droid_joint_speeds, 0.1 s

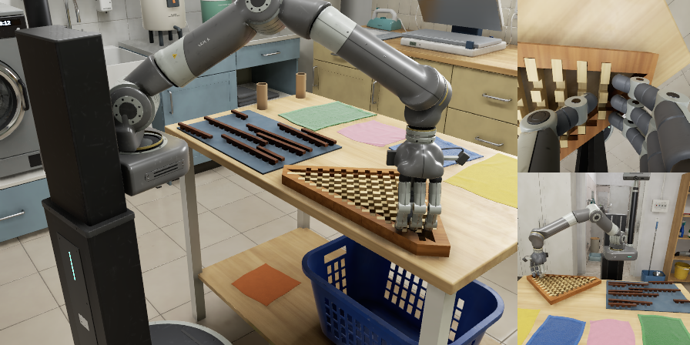R joints 42 52 -34 74 4 71 46, 349 -609 53, -7 -6 -100, -79 -61 10, 18, tips 0 -21 175, 30 20 178, 0 20 178, -30 19 178. Torso joints 753. Base. Camera -572 -1050 612, 65 64 -42, 70 -72 -2

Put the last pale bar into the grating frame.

[-0.11, -0.18, -0.09, 0.10, -0.08, 0.12, 0.08, 0.87, 0.000, 0.000, 0.000, 0.000, 0.000, 0.000, 0.000, 0.000, 0.000, 0.000, 0.000, 0.000, 0.000, 0.000, 0.000, 0.00]
